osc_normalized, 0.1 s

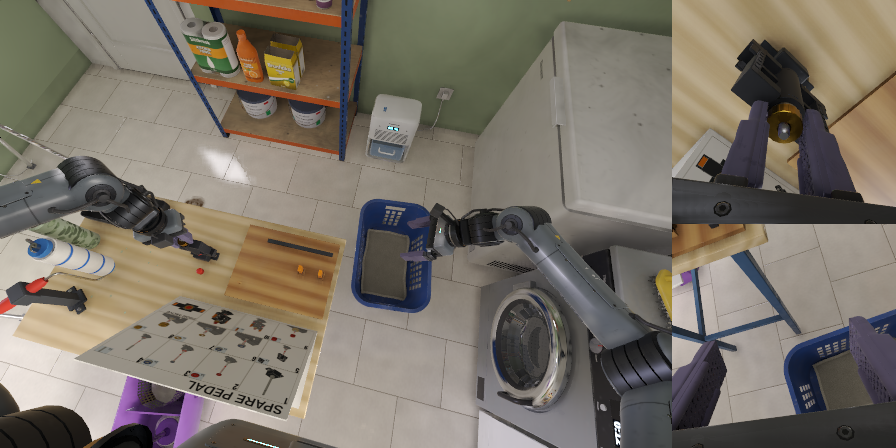R 498 -137 94, -3 65 -76, 99 -8 -11, 94. L 342 463 144, 0 0 -100, 54 -84 0, 26. Base. Camera 214 13 845, 35 8 -93, 23 -97 0

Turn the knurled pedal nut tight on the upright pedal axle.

[0.000, 0.000, 0.000, 0.000, 0.000, 0.000, -1.00, 0.000, 0.000, 0.000, 0.001, 0.000, -0.326, 0.73, 0.000, 0.000, 0.000]
